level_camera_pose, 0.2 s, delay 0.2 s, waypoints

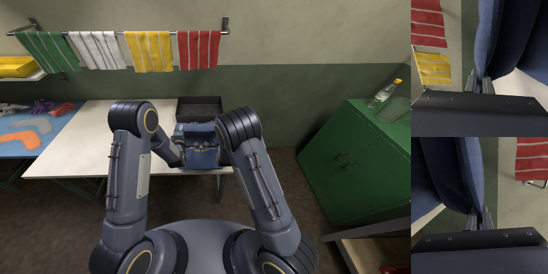R 84 570 566, -2 13 99, 0 -99 13, 10. L -133 570 562, -3 12 99, 0 99 -12, 10. Base. Head 0 49. Camera 1578, 0 75 66, 100 0 0
R521643391498513599500401513010 L467643391497512599500599488010 B500500500 E500500

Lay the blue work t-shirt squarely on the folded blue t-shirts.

R521650384498508600500400508009 L467650383498508600500600492008 E501500
